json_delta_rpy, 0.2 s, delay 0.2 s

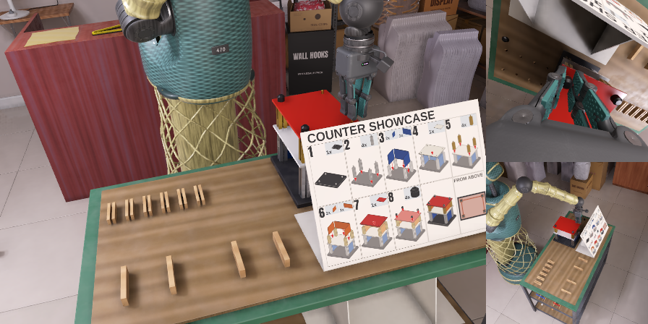R 763 125 1036, 1 0 -100, -2 -100 0, 15. Camera 1474 -425 1491, -78 29 -56, 39 92 -8

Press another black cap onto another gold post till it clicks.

{"arm": {"position": {"x": 0.5, "y": 0.2, "z": -9.2}, "grip": 0.07}}
